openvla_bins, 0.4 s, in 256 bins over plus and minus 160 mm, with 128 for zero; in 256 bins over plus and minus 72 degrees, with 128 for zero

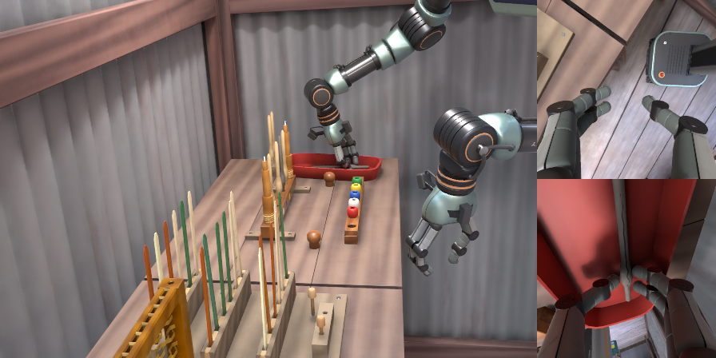R 233 -43 1753, 42 80 43, 31 -57 76, 16, tips 0 -18 144, 12 16 147, -12 16 147. L 287 135 1032, -1 84 53, 93 -18 31, 41, tips 0 30 146, 12 -28 147, -12 -28 146. Base. Camera 613, -7 -93 -35

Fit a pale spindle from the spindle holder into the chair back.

118 112 125 126 124 134 44 128 127 129 128 130 128 128 130 128 128 128 128 128 128 128 83 128 128 128 128 128 128 128 128 128 128 128 128
